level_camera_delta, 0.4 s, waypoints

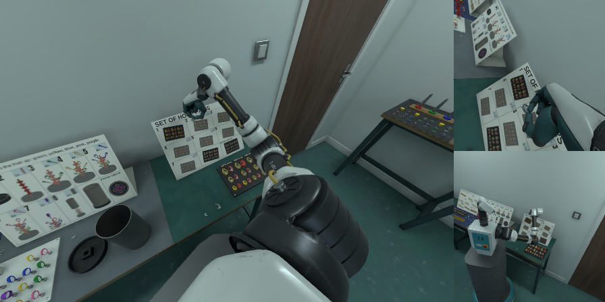R -132 384 540, 0 100 0, -95 0 30, 0, tips 17 37 107, 19 53 109, 7 44 67, -10 41 60, -21 41 54. Base. Head -48 47. Camera 664, 0 74 68, 100 0 0

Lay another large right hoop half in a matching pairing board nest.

R574559524500469501500t500503499i501496497m500500500r500500499l500499500 B500500500
